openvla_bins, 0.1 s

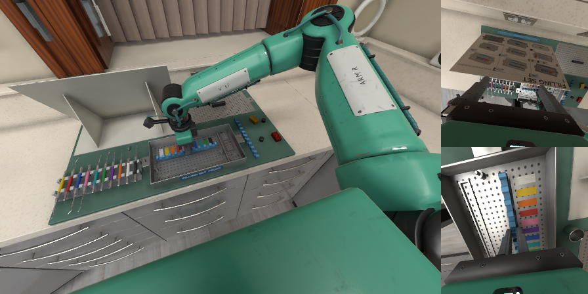R -122 10 583, 0 63 77, -31 -74 60, 11. L -382 -297 410, 0 63 77, 95 -24 20, 110. Base. Camera 502, 0 -63 -77

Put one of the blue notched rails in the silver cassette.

128 129 129 128 128 128 0 128 128 128 128 128 128 255 128 128 128
